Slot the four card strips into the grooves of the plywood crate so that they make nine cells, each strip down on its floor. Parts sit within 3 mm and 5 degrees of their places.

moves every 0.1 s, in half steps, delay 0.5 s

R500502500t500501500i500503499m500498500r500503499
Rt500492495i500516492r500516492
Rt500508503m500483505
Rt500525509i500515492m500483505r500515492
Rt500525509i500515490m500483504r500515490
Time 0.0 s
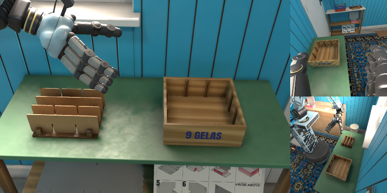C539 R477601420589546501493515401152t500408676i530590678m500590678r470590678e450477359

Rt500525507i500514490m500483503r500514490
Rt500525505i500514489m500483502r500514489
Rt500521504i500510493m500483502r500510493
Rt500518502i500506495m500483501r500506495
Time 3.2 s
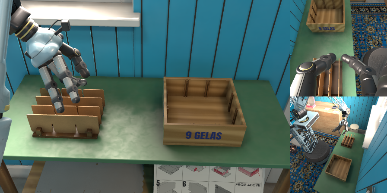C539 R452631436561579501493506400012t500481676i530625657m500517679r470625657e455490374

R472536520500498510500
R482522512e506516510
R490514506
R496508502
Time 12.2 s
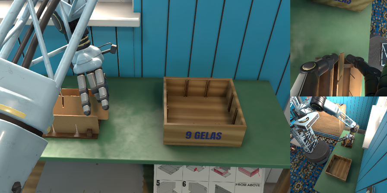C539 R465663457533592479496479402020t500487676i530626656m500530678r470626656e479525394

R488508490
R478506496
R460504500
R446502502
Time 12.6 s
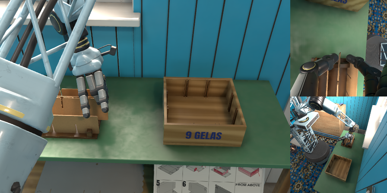C539 R465663453533592479496479402020t500487676i530626656m500530678r470626656e480522393

R436502502
R432502503
R434502502
R440500502
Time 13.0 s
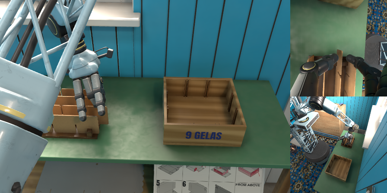C539 R460664451533592479496479402020t500487676i530626656m500530678r470626656e478522393

R452502502
R466502502
R484502500
Re504500500
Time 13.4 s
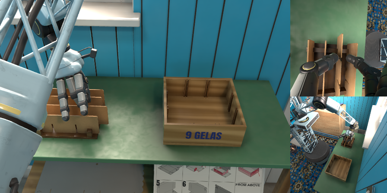C539 R448664452533592479496479402020t500487676i530626656m500530678r470626656e472523395

hold
hold
R498510498512500498500
R498514494526500498500
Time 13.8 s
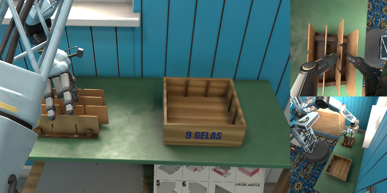C539 R439664452533592479496479402020t500487676i530626656m500530678r470626656e466525397

R500516490530500498500
R500514488528500500500
R500514490516500500500
R498510492506500500500
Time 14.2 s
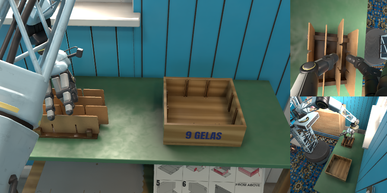C539 R439664452533592479496479402020t500487676i530626656m500530678r470626656e467525397

R500508496
hold
hold
hold
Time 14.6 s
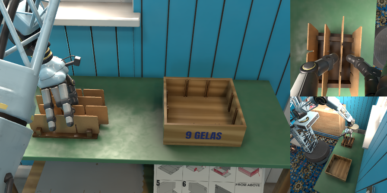C539 R438667450534594498496499400020t500487676i530626656m500530678r470626656e463518394

Rt500502499m500491500
Rm500489499
Ri500502498m500489499
Rm500488498r500502498
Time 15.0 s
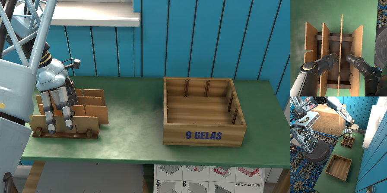C539 R438668450534594498495500400020t500487676i530626656m500530678r470626656e463517394

Rm500489498
Rm500489497
Rm500489497
Rm500488496
Rm500487495
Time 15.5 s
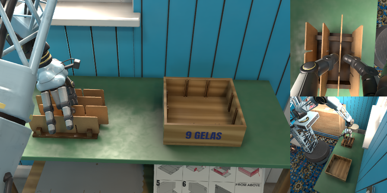C539 R438668450534594498495500400007t500489675i530626656m500519677r470626656e463517394

Rt500502499m500486494
Rt500504498m500486493
Rt500505497m500486493
Rt500507496m500486493
Rt500509496
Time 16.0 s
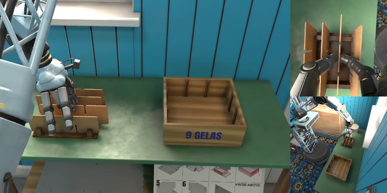C539 R438668449534594498495500400000t500488675i530626656m500511676r470626656e463517394

hold
R500494500
R500478500
R500462500
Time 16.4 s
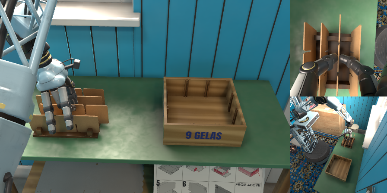C539 R438668449534594498495500400000t500488675i530626656m500509676r470626656e463517394

R500452500
R500440500e514460470
R500422500
R508414498
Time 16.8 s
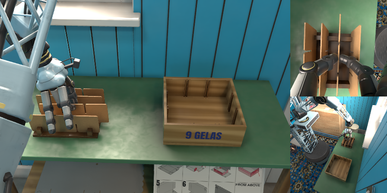C539 R438667450534594498495500400000t500488675i530626656m500509676r470626656e463516393

R520418498
R532438498
R538468500
R532490500
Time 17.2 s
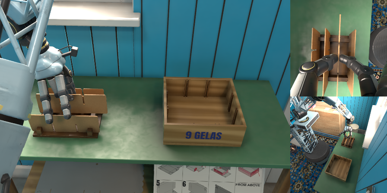C539 R438655450534594499495500400000t500488675i530626656m500509676r470626656e464510389

hold
R504502500
hold
hold
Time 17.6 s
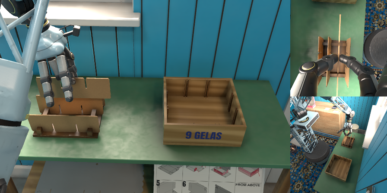C539 R443639449534594499496501400000t500488675i530626656m500509676r470626656e467499380

R518502498
R538502498
R564500498500500502500
R584500497e552490476
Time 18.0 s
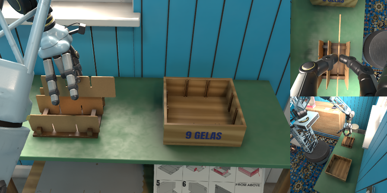C539 R446639449534594499495500400000t500488675i530626656m500509676r470626656e469498379

R598502495500500502500
R606502495500500504500
R608502495
R608500495498500502500
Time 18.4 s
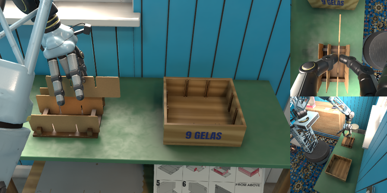C539 R452639449534594499495500400000t500488675i530626656m500509676r470626656e471497378

R608502495
R608502495500502502500
R608502495e556504468
R608502495500500502500e556506468
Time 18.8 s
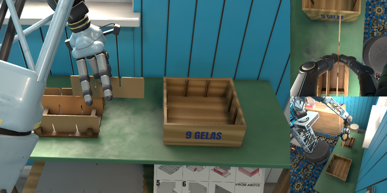C539 R476638448532595498495500400000t500488675i530626656m500509676r470626656e485496371

R608502497500500502500e552506470
R608502495500500502500
R608504495500500502500
R606508495500500502500
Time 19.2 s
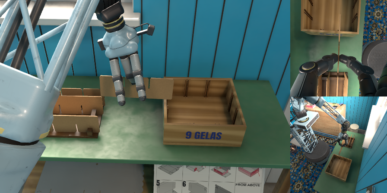C539 R496638447531595497495499400000t500488675i530626656m500509676r470626656e493496367

R602510497500500502500
R594510497
R576512495
R556510498
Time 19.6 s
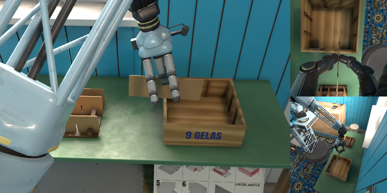C539 R522639446529596497495498400000t500488675i530626656m500509676r470626656e507500361

R534506498
R518506498
R508504500
R504502500
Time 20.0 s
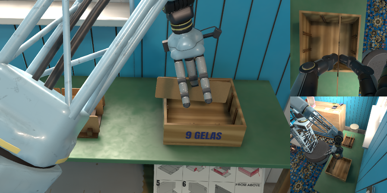C539 R540640446528596497495498400000t500488675i530626656m500509676r470626656e515503358

hold
hold
hold
R502510494504502500500
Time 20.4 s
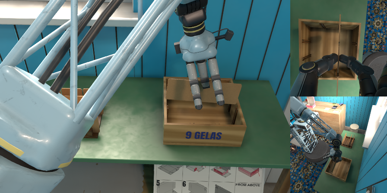C539 R547641445528596497495498400000t500488675i530626656m500509676r470626656e518505357

R506518490508502500500
R504518492
R500516498e506502496
R498518500e506506500
R502522500e504508502
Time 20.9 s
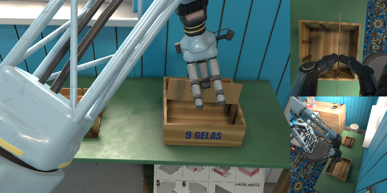C539 R547641445528596497495498400000t500488675i530626656m500509676r470626656e518506357

R504522500e504508504
R506522500500500498500e504508504
R504522500500500496500e498504508
R498522500500500494500
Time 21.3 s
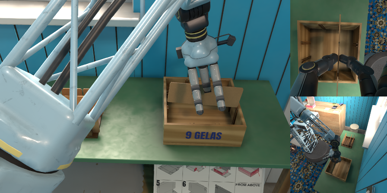C539 R548644444528596500494502400000t500488675i530626656m500509676r470626656e519506356

R494526500500500492500
R492532500500500492500
R494542500500500492500
R496548500
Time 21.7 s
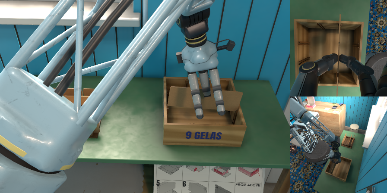C539 R549649444529596500494502400000t500488675i530626656m500509676r470626656e520509358

R500550500t500502500m500491496
R500546500t500504500m500487494
R500536500t500505500
R500528500t500508499m500486493
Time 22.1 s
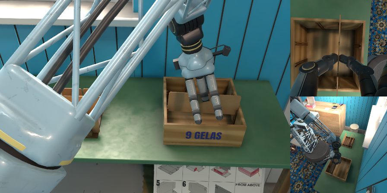C539 R548654444533594500494502400000t500488675i530626656m500509676r470626656e518510362

R500520500t500510498
R502514500t500511496
hold
hold
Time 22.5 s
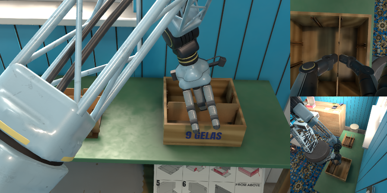C539 R547665444535594500494502400000t500487676i530626656m500509675r470626656e517516367

Rt500492500i500498502m500507500r500498502
Rt500487500i500497503m500507499r500497503
Rt500488499
Rt500491500i500497502m500506501r500497502
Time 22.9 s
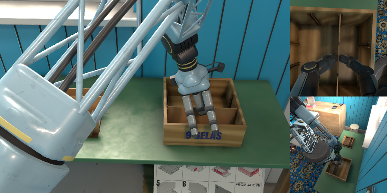C539 R547668444535594500494502400000t500489677i530626656m500509676r470626656e517518368

Rt500499500m500502502
Rt500503500i500498502m500500503r500498502
Rt500504500i500497502m500499502r500497502
hold
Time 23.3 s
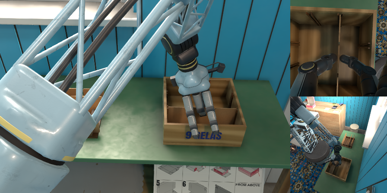C539 R547668444535594500494502400009t500482676i530624658m500514675r470624658e517518369

Ri500499500r500499500
Rt500501500i500506495r500506495
Ri500506496r500506496
Ri500506495r500506495
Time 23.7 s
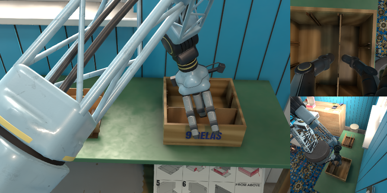C539 R547668444535594500494502400016t500479676i530622659m500517677r470622659e517518369

R500500500i500502498r500504497
R500484500i500499501r500499501
R498464500r500498501
R488438502r500500499e492458472
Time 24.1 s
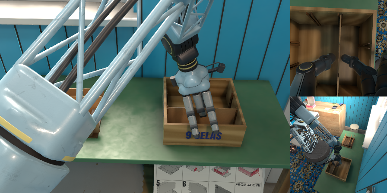C539 R547668444535594500494502400013t500481676i530618663m500517678r470618663e517518368

R474428506i500500499
R444440514i500502498r500506495
R414464523i500501499r500506495
R396486527i500499500
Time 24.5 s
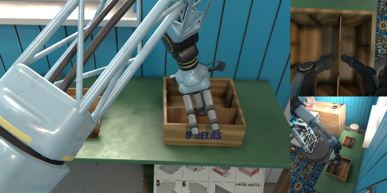C539 R547666444535594500494502400013t500481676i530621661m500517678r470621660e517517368

R394498527498500500500r500502499e454492528
R394502527e456498530
R392504527e454500532
R392502527e452500532
